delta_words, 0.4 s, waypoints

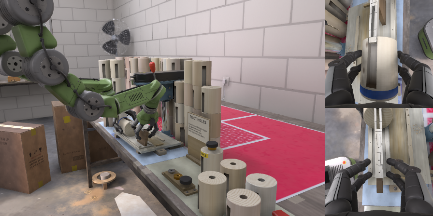R -98 376 1145, -25 86 44, 87 0 49, 36, tips 18 -26 147, 18 26 147, -18 26 147, -18 -26 147. L -189 388 1311, 50 82 -29, -82 34 -46, 74, tips 19 46 146, 18 -44 146, -18 -42 146, -18 45 146. Base. Camera 466, -1 22 98, 100 2 0

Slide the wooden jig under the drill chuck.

R right 1 down 1 tipright 1 close 22t500512500i500488500m500488500r500512500 L right 6 up 2 near 10 tipaway 0 close 15t500469494i500545487m500545486r500454487 B500500500
